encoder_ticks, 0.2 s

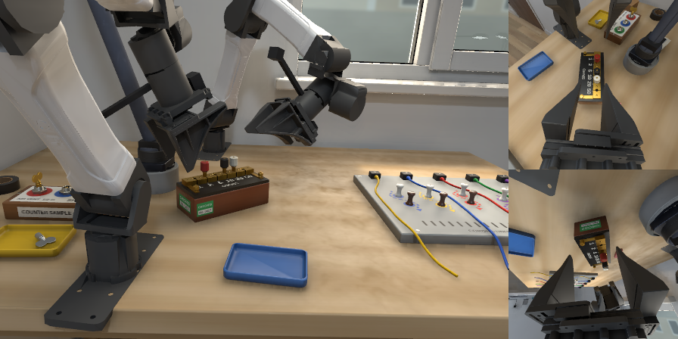R joints 86 -34 132 63 107 41, 95 -130 887, 32 29 -90, -67 75 0, 75. L joints 36 21 100 71 35 61, 211 -11 923, -58 -59 -55, -60 78 -20, 38. Camera 285 -695 1071, -10 94 -32, 99 12 4
3023,1663,3547,2766,3267,2516,75,2459,2292,3187,2856,2442,2740,38

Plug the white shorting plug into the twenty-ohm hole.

3079,1621,3517,2856,3281,2564,75,2438,2284,3176,2867,2446,2708,38
